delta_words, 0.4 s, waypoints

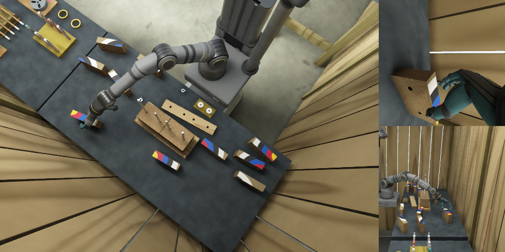R -499 1193 266, -59 77 24, -38 -1 -92, 55, tips 13 6 105, 18 73 105, 3 73 105. Base. Camera 1296, 0 98 19, 100 0 0

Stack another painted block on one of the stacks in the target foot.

R down 19 away 2 tipaway 0 close 11t500506500i500493500m500493500 B500500500
